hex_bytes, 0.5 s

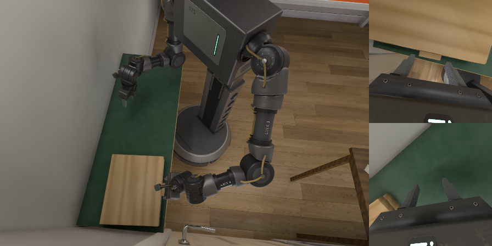R -283 1034 611, -20 97 -13, 37 19 91, 58. L -54 1065 146, -37 93 1, 4 0 100, 77. Base. Camera 1155, 3 91 42, 100 -3 0

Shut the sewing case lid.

8008008008008008007867D480548F8008008004D3800800800
